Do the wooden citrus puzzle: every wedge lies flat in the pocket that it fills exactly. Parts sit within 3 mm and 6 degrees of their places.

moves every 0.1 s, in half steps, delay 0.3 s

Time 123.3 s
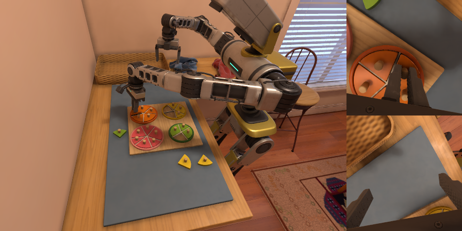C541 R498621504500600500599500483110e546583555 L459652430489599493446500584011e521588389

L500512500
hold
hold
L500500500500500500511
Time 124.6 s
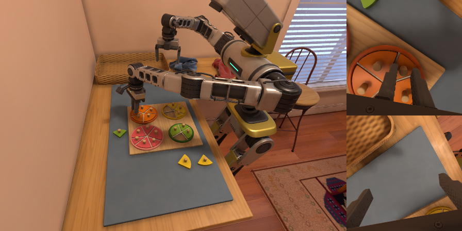C541 R498621504500600500599500483110e546583555 L459652430489599493447500585022e521589390

L472492435497496506500
L465496420495496507500
L462498411494496509500
L463504415495496507500
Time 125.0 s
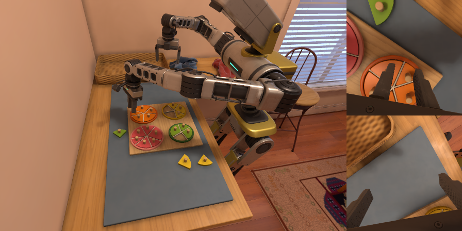C541 R498621504500600500599500483110e546583555 L456646422488599492445500584031e520585385

L467512426495496507500
L478524447497496506500
L486530465497498504500
L493522484
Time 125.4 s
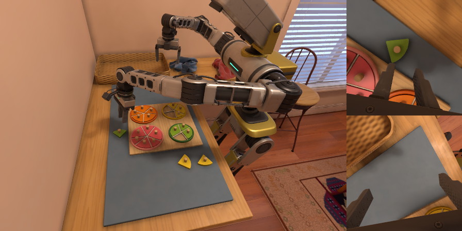C541 R498621504500600500599500483110e546583555 L448647404482598487443500582031e520584376

hold
hold
L500500500
L500504500
